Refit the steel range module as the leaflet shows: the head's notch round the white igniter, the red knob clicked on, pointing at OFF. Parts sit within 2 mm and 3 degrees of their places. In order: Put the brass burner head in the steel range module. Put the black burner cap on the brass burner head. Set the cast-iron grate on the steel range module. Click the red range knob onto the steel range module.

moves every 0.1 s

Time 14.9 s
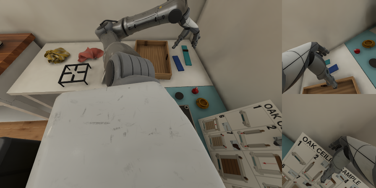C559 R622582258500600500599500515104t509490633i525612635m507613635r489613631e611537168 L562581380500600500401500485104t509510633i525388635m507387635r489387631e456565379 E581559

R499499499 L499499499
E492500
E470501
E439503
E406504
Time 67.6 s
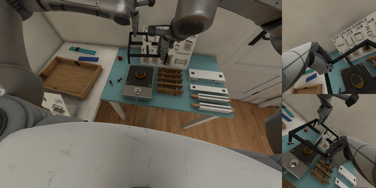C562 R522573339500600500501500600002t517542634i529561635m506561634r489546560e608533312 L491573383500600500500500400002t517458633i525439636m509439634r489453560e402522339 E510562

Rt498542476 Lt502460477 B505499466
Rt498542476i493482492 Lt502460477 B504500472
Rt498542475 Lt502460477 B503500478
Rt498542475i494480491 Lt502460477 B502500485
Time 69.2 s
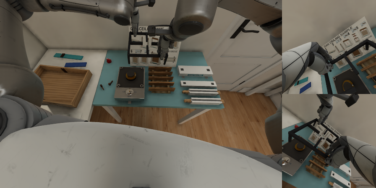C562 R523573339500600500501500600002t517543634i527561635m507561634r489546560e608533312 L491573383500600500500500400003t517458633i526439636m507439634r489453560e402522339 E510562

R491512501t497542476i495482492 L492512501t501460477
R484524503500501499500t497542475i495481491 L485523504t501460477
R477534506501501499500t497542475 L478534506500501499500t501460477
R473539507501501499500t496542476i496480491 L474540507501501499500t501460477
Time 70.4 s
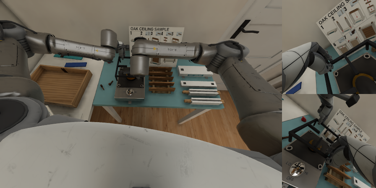C562 R495623347503600501504499600002t517543634i527562635m507561634r489546560e580564322 L465623392502600502496502400003t517458633i526439636m507439634r489453560e384550329 E510562

R499527500t497541476i495480491 L499528499t501460477e502520499
R501517498t497542476 L501518498t501460477e503515500
R501506498t497542476i494482492 L502506498t501460477e501506500
R500500498t497542476 Lt501460477e501500501
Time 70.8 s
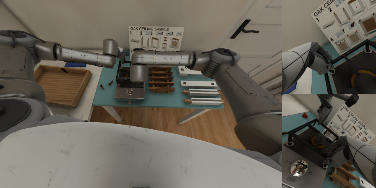C562 R494633347503600502505498600002t517543634i529561635m507561634r489546560e579570320 L464633393502600502497502400002t517458633i526439636m507439634r489453560e384556329 E510562

Rt497542476 L501497498t501460477
R501497498500500500500t497542476i493482492 Lt501460477
R501497499t497542476 Lt501460477
Rt497542476 Lt501460477
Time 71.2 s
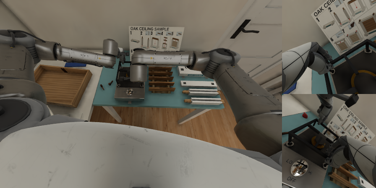C562 R494632347503600501505498600002t517543634i527561635m507561634r489546560e579570321 L464633393502600502497502400002t517458633i526439636m507439634r489453560e385556329 E510562

Rt497542476i494480491 Lt501460477
R501498498t497542476 L501498498500501499500t501460477
R502502498t497542476i496479490 L502502498t501460477
R503507498500501499500t497542476i499477489 L503507498t501460477
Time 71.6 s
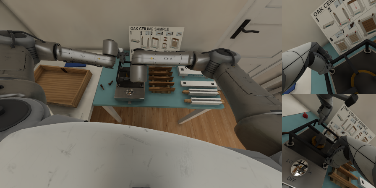C562 R494633347503600502504498600002t517543634i520561635m507561634r489546560e579570320 L464633393503600502496502400002t517458633i526439636m507439634r489453560e384556329 E510562

R503510498t497542476i500476488 L503509498t501460477
R502508499t497542476 L501507498t501460477
R501503499501500500500t497542476i497480491 L500503498t501460477
R500500498t497542475i495482492 L501499498501500499500t501460477
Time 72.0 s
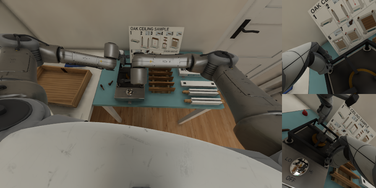C562 R495637347503600502505498600002t517542634i526561635m507561634r489546560e579572320 L465637392503600502496502400002t517458633i526439636m507439634r489453560e385559329 E510562

Rt497542475i496481491 Lt501460477
Rt497542476i497479490 Lt501460477
R501499499t496542476i496480491 Lt501460477
Rt497542475i494483492 Lt501460477
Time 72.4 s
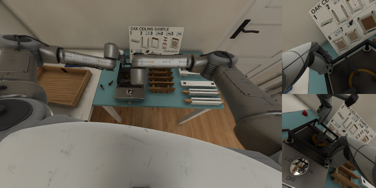C562 R495637347503600502505498600002t517542634i528561635m507561634r489546560e578572320 L465637393504600503496503400002t517458633i526439636m507439634r489453560e385560329 E510562

R501500499t499534483i495487495m498485492 L501500499t500467484i495520491m498515492
Rt497514495i501494498m499494497 Lt499487495i498508497m499506497
Rt500499500i502500500m501500500 Lt500500499i500499500m501500500
Rm501500500 Lt500500499m501499500
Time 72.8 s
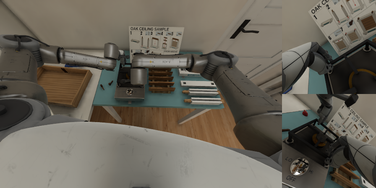C562 R495637348503600502505498600005t517541634i528562635m507562635r489546560e579572320 L465637393504600503496503400005t517460634i526439636m507438634r489453560e385560329 E510562

Rt500500499i501500500m501500500 Lt500500499i500499500
Rt500500499i501501500m500501500 L501499498i500499500m500499500
Rt500499499i501502499m500503499 Lt500501500i500498500m500498500
Rt499493500i500506499m500507500r500499503 Lt499506501i500494500m500493500r500501503
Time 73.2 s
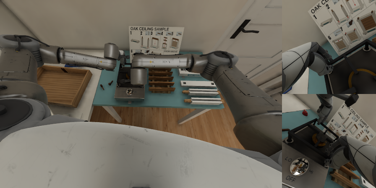C562 R495637347504600502505498600008t517539633i530563635m508564634r489546560e578572320 L465638393504600503496503400008t517461633i527436636m507436635r489453560e385560329 E510562

Rt498489501i499509500m500510501r500498506 Lt498511501i499491499m500490500r500501505
Rt499492501i497507501m499507501r500497507 Lt499508501r500501506
Rm499502500r500499506 Li499497500m500497501r500501506
Ri498501500r500499505 Lm499501500r500501505
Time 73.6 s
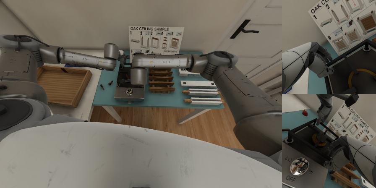C562 R495637347504600502505498600026t515530634i527572636m507573635r489543568e578572320 L465638393504600503496503400027t515470634i526428635m507427635r489455567e385560329 E510562

Ri499500500m500499500 Lm499502500r500502504
Rr500500502
hold
hold
R501489499 L501488499t500502500i500498500m500498500
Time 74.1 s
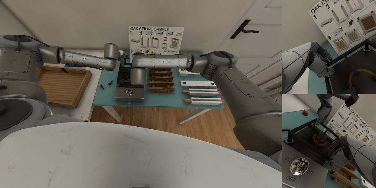C562 R495637347504600502505498600026t515529634i526572636m507572635r489543571e578572320 L465638393504600503496503400026t515470634i525428636m506429635r489457571e385560329 E510562

R502478498 L499478500
R511470498500500501500 L490475508499503501500e495478500
R522469497 L480481517499506502500e493476498
R536475498499500502500 L470494525499509503500
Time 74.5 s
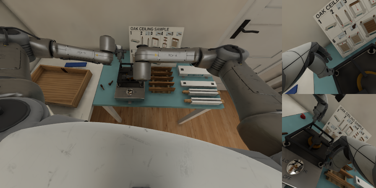C562 R500626347503600502505498600026t515529634i526572636m507572635r489543571e584565321 L460629397502600502491502400030t515472634i525426636m506427635r489457571e382552328 E510562

R546483498498500502500e549489485 L464507529499510502500
R550488497e552492480 L462513531499511501500
R551489496499500501500e550487477 L462514531500511501500
R551489496e548485474 L461514530501511500500
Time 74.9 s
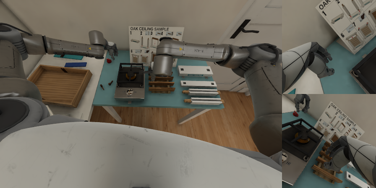C562 R520620346500600501505499600026t515529634i526572636m507572635r489543571e606559312 L444634410500600499475499403030t515472634i525426636m506427635r489457571e380549327 E510562

R551489496 L461514529501511500500
R551490497 L463514528501510500500
R551490497 L467513526501509500500
R551490496 L477512519501506500500
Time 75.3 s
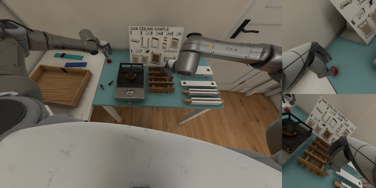C562 R542616344500600501505499600026t515529634i526572636m507572635r489543571e626552298 L428641423501600499460500408030t515472634i525426636m506427635r489457571e384547330 E510562

R550489496 L486510511501503501500
R547489496 L494507504501502501500
R543491497
R535493497
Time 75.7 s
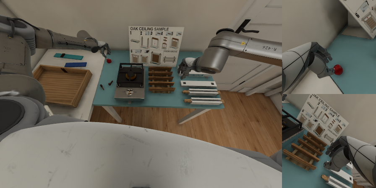C562 R562612343500600500505500600026t515529634i526572636m507572635r489543571e639544280 L424644427500600500457501410030t515472634i525426636m506427635r489457571e387547333 E510562

R524494498
R512497499
hold
R500499499
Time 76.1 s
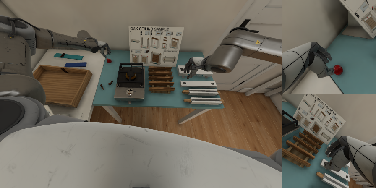C562 R569610343500600500505500600026t515529634i526572636m507572635r489543571e643541274 L424644427500600500457500410030t515472634i525426636m506427635r489457571e387548333 E510562

hold
hold
hold
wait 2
L501499497
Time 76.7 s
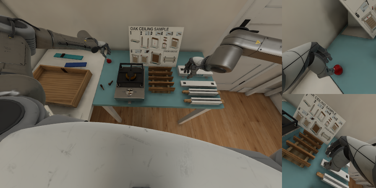C562 R569610343500600500505500600026t515529634i526572636m507572635r489543571e643541274 L424644427500600500457500410030t515472634i525426636m506427635r489457571e387548333 E510562

hold
hold
hold
L501511496500502500500
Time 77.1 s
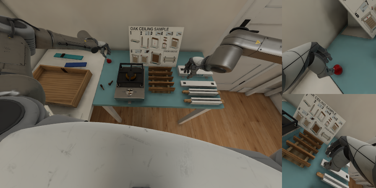C562 R569610343500600500505500600026t515529634i526572636m507572635r489543571e643541274 L424645427500600501456501410030t515472634i525426636m506427635r489457571e387548333 E510562

L500522495500503500500e511513507
L500525495500503500500
L500520497
L501511498
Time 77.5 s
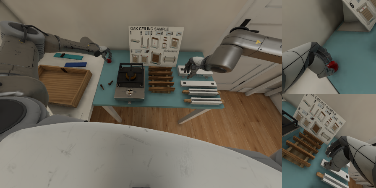C562 R569610343500600500505500600026t515529634i526572636m507572635r489543571e643541274 L424655425500600500453500412030t515472634i525426636m506427635r489457571e390553334 E510562

L501503498
hold
hold
hold
Lt501496500i500504500m500503500
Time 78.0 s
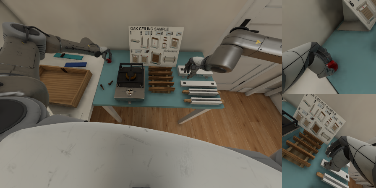C562 R569610343500600500505500600026t515529634i526572636m507572635r489543571e643541274 L424656426500600500453500412029t515472634i525427636m506427635r489457571e391554334 E510562

Lt501493500i500508500m500506500
Lt502490500i500510500m500509500
Lt501496500i500506500m500505500
Lt501496500i500505500m500505500
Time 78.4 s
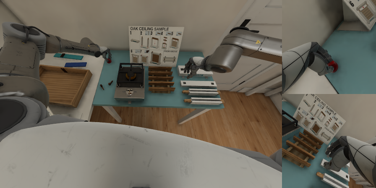C562 R569610343500600500505500600026t515529634i526572636m507572635r489543571e643541274 L424655426500600500453500412013t516464634i526436636m506435635r489457571e391554334 E510562

Lt500494498i499505498m500503499
Lt502477491i498512495m500510495r500499498
Lt504464483i497517492m499515491r500500497
Lt504466484m499515492r500500497
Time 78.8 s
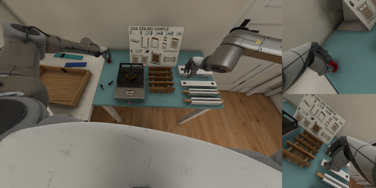C562 R569610343500600500505500600026t515529634i526572636m507572635r489543571e643541274 L424655426500600500453500412008t517461633i526438635m506437634r489456569e391554334 E510562

Lt504467485i497518493r500500497
Lt504468485r500500497
Lt503469486i496516493m499514493r500500497
Lt503472488i496514494m499512494r500499497
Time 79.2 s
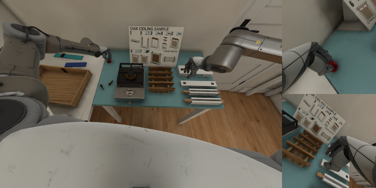C562 R569610343500600500505500600026t515529634i526572636m507572635r489543571e643541274 L424655426500600500453500412008t517462634i526438635m507437634r489456565e391554334 E510562

L501493497t502476490i497512495m499510495r500499497
L501483497t502478491m499509496r500499497
L501471498t502478492i497511496
L501461498t502479492m500509496r500499498
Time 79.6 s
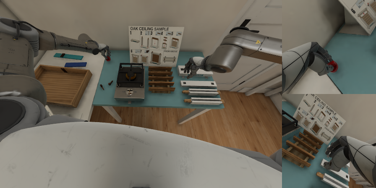C562 R569610343500600500505500600026t515529634i526572636m507572635r489543571e643541274 L424647426500600500453500412009t517462634i525437635m506437634r489455562e389550333 E510562

L501453497t502479492e492469496
L501448496500501500500t502479492r500498499
L504450492499508500500t502478491i498513495m499510496
L509460484499519500500t502477491
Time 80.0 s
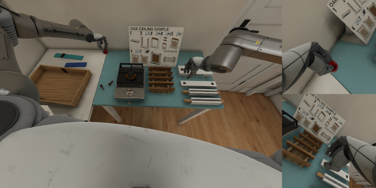C562 R569610343500600500505500600026t515529634i526572636m507572635r489543571e643541274 L425626424500600501446501416009t517462634i525437635m507437635r489453560e383536330 E510562

L514472478499528500500t502476491
L516484474499533500500t502476491m500511495
L517491474499535500500t502477491
L516494474499535499500t502477491m499510495
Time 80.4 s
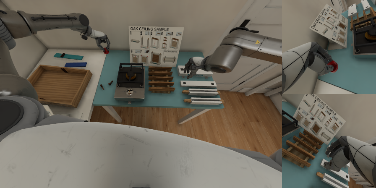C562 R569610343500600500505500600026t515529634i526572636m507572635r489543571e643541274 L431620414499600501413500451008t517462634i525437635m507437635r489453560e379538326 E510562

L516494474499535499500t502478491e507512507
L516494474499534500500t501479492i498512496m499509496
L517493474499534500500t501479492
L517494474499535499500t501479492
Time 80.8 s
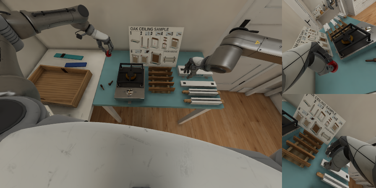C562 R569610343500600500505500600026t515529634i526572636m507572635r489543571e643541274 L438618403500600502400500501009t517462634i526437636m507437635r489453560e380541328 E510562

L516494474499535500500t501479492e516507513
L516495474498534500500t501480492e518505514
L516494474498534500500t501481493i498511496e518502514
L517494474499534500500t501481493m499508496
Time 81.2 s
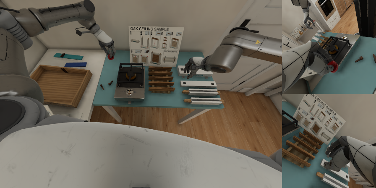C562 R569610343500600500505500600026t515529634i526572636m507572635r489543571e643541274 L444615392500600501413500550009t517462634i526437636m507437635r489453560e385542332 E510562

L517494474499534500500t501481493
L517495474499535500500t501481493
L516496474499535501500t501480492e520501513
L516499474499534501500t501480492m500509496e521500513
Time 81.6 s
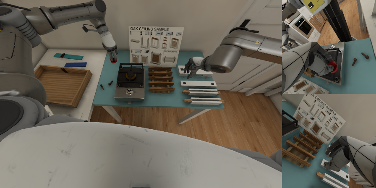C562 R569610343500600500505500600026t515529634i526572636m507572635r489543571e643541274 L451613381500600501449499586009t517462634i526437636m506437635r489453560e391543336 E510562

L516501474499534500500t501479492i498512495
R500499499 L516503474499534500500t501478492
L516505474499534501500t501478491i497512495m499510495
L516506474499535501500t501477491e520506510
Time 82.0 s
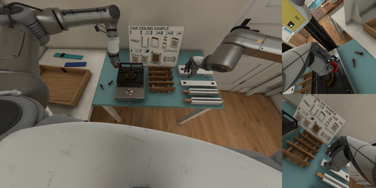C562 R569609343500600500505500600026t515529634i526572636m507572635r489543571e643541274 L457615370500600501499499600009t517462634i526438635m506437635r489453560e398543339 E510562

L516505474499535500500t501477491e521504510
L516505474500534500500t502476490i498514495e521495510
L516505474500533500500t502475489m500511495e521490510
L515504474500533501500t502475489e525486511
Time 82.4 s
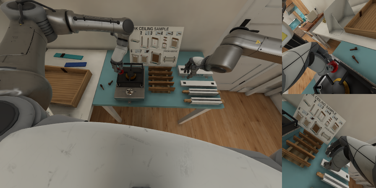C562 R569610343500600500505500600026t515529634i526572636m507572635r489543571e642541274 L464618359501600501549499587008t517462633i526438636m506437635r489453560e405542343 E510562

L515504474500533501500t501475490i497514494e524489509
L515505474499533500500t501476490e526491509
L514504475499533500500t501476490m499511495e526490508
L514504475500534500500t501477491i497513495m499510496e525494507
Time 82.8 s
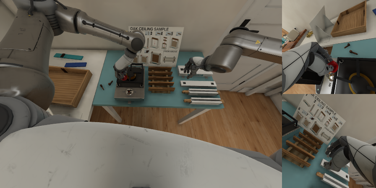C562 R569610343500600500505500600026t515529634i526572636m507572635r489543571e642541274 L470620348500600500586500552008t517462633i526438635m506437635r489453560e415536346 E510562

L515505474500534500500t501477491e525493506
L515505475500533500500t501477491e528491506
L513512477500530500500t501477491m500510495e526503505
L511525481500525500500t501478491e521518505
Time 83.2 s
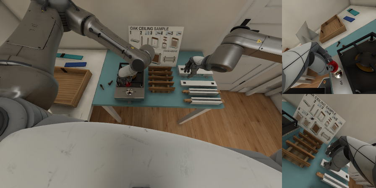C562 R569609343500600500505500600026t515529634i526572636m507572635r489543571e642540275 L476624339500600500600500506008t517462634i526438635m507437635r489453560e426533349 E510562

L506532487500517500500t501478491i498513495
L502528494t501478492m499509496
L499520498t501478491
Lt501478491
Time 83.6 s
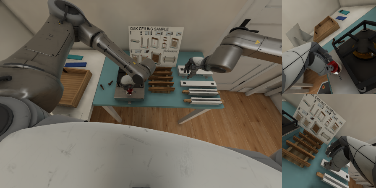C562 R569610343500600500505500600026t515529634i526572636m507572635r489543571e642541274 L478636336499600500600501496008t517462633i526438635m506437635r489453560e431544349 E510562

L499500499t501478491i497512495
Lt501477491i497513495m500510495
Lt501477491
Lt501476491
Lt501476491
Lt501476491
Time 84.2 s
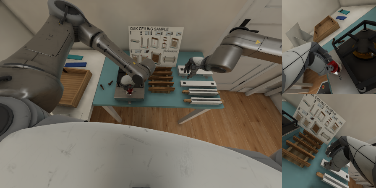C562 R569610343500600500505500600026t515529634i526572636m507572635r489543571e642541274 L478636336500600500600500496008t517462634i526438635m507437635r489453560e431544349 E510562

L498500499t501477491
L497500500t501477491
Lt501478491
Lt501478491i497512495
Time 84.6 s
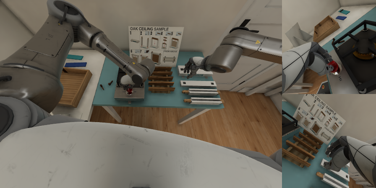C562 R569610343500600500505500600026t515529634i526572636m507572635r489543571e642541275 L477636336500600500600500496008t517462634i526438635m507437635r489453560e430544349 E510562

Lt501478492m499509496
Lt501478491
L499500499t501477491i498513495m500510495
L498504499t501476491i498514495m500510495
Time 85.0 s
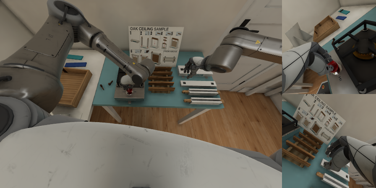C562 R569610343500600500505500600026t515529634i526572636m507572635r489543571e642541275 L477636336500600500600500496008t517462634i525437635m507437635r489453560e430544349 E510562

L497508498500499500500t501475490
L497510498t501476490
L498509499500499500500t500477490
L499508500t500477491i498513495
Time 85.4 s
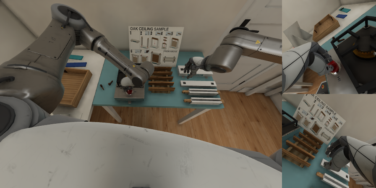C562 R569610343500600500505500600026t515529634i526572636m507572635r489543571e642541275 L477641336500600500600500497008t517462633i525438635m507437635r489453560e431547349 E510562

L499507499t500478492
L499504499t500477492
Lt500477491m499509496
Lt500477491i498512495
Lt500478492
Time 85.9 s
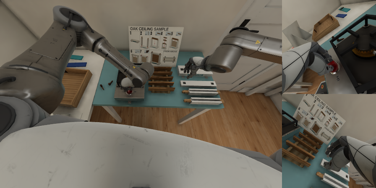C562 R569610343500600500505500600026t515529634i526572636m507572635r489543571e642541275 L477642336500600500600500497008t516462634i526438635m506437634r489453560e431549349 E510562

Lt500478492i497511496
Lt500478491
Lt500478491
L499501499500499499500t500478491i498512495
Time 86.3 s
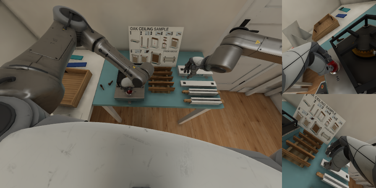C562 R569610343500600500505500600026t515529634i526572636m507572635r489543571e642541275 L477642336500600500600500498009t517462634i525438635m506437634r489453560e431549349 E510562

L499501499500498499500t500476491i498513495
L498503499500498500500t501475489i498514494m500510495
L499506499t501473489m500511495
L499508499t501473489
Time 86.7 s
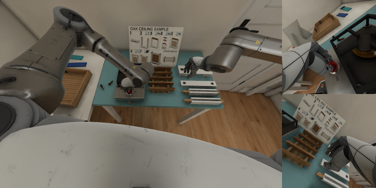C561 R569610343500600500505500600026t515529634i526572636m507572635r489543571e642541275 L477643337500600501600500500008t517462633i525438635m507437634r489453560e431549349 E510562

L498510499t501472488i497515494
L498510499t503470487m499512494
Lt503470487
Lt503469486i497516494m498513494
Lt504468485
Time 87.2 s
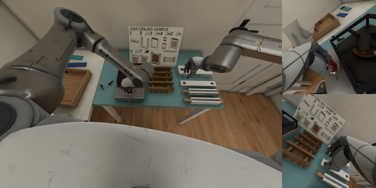C561 R569610343500600500505500600026t515529634i526572636m507572635r489543571e642541276 L477643337500600501600500499008t517462633i525438635m507437633r489453560e431550350 E510562

Lt504468485i497517493m499514494
L498506499t504468485i498517493
L498502499t504468485
L498499499t504468485
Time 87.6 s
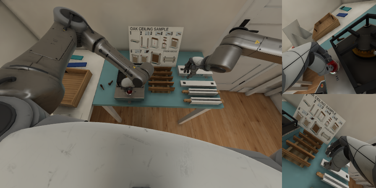C561 R569610343500600500505500600026t515529634i526572636m507572635r489543571e642541275 L477643337500600501600500499008t517462633i526438635m508437634r489453560e431549350 E510562

L498497499t503469487i497516494m498513494
L498496499t503471487i497515494m498512494
Lt503473489i497514495m499511495
Lt503476490i497512495m499509495
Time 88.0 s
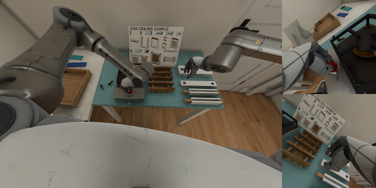C562 R569610343500600500505500600026t515529634i526572636m507572635r489543571e642541274 L477642336500600500600500500009t516462634i526438635m507437634r489453560e430549349 E510562

Lt502478492i497511496m499509496
Lt502480493i497510496m499508497
Lt502480493i498510496
Lt502485495i499507497m500505497
Lt501495498i500502499m500502499
Lt500500499i500499500m500499500
Lt500501500
Li500499500m500499500
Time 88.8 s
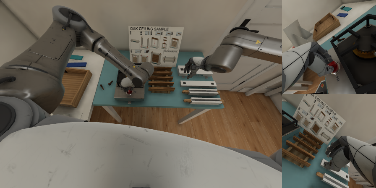C562 R569610343500600500505500600026t515529634i526572636m507572635r489543571e642541274 L477642336500600500600500500013t516465634i525437635m507436635r489453560e430549349 E510562

Li500499500m500499500
Lt500502500i500497500m500497500
Lt499505500i500493500m500493500r500502503
Lt499507500i500492500m500493500r500503507
